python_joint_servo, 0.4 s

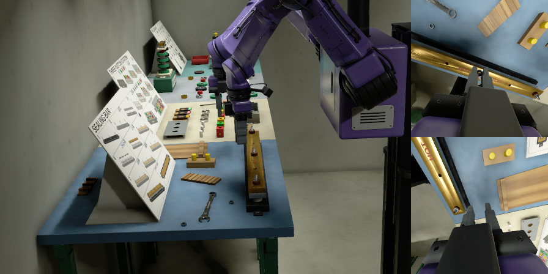R joints 145 41 34 120 -39 -73 -13, 430 -200 146, 0 0 -100, 100 -9 0, 26. L joints 150 -3 40 115 -13 -50 80, 385 18 126, 1 0 -100, 18 -98 0, 12. Torso joints 709. Base. Camera 400 1592 655, 5 -95 -31, -100 -4 -6
right.servo_j([2.524, 0.709, 0.595, 2.097, -0.686, -1.277, -0.219])
right.gripper.move(0.026)
left.servo_j([2.614, -0.046, 0.694, 2.001, -0.228, -0.865, 1.396])
left.gripper.move(0.012)
torso.move(0.709)
base.move(0.000, 0.000, 0.000)

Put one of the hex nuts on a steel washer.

right.servo_j([2.523, 0.708, 0.595, 2.097, -0.689, -1.274, -0.218])
left.servo_j([2.685, -0.081, 0.774, 2.058, -0.167, -0.858, 1.503])
left.gripper.move(0.009)
